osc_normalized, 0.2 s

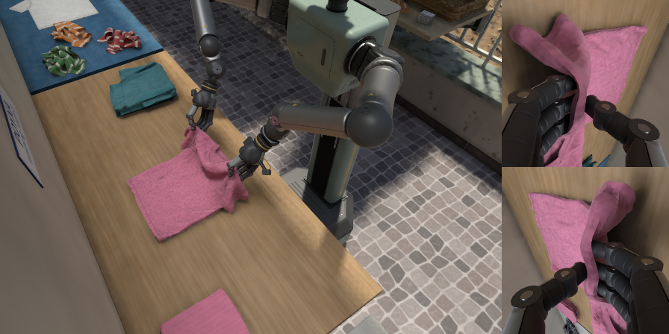R 539 -155 972, 62 25 -75, -77 0 -64, 0, tips 0 -5 142, 23 11 147, 0 11 146, -23 11 147. L 537 112 970, 63 -21 -75, 77 0 64, 0, tips 0 5 142, 23 -11 147, 0 -11 145, -23 -12 146. Base. Camera 890 767 1898, -35 -53 -77, -83 55 -1

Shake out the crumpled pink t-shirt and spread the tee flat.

[-0.107, 0.000, -0.071, 0.000, 0.000, 0.000, 1.00, 0.000, 0.000, 0.000, 0.000, 0.000, 0.000, 0.000, 0.000, 0.000, 0.000, 0.000, 0.000, -0.107, 0.003, -0.069, 0.000, 0.000, 0.000, 1.00, 0.000, 0.000, 0.000, 0.000, 0.000, 0.000, 0.000, 0.000, 0.000, 0.000, 0.000, 0.000, 0.000, 0.000, 0.000]
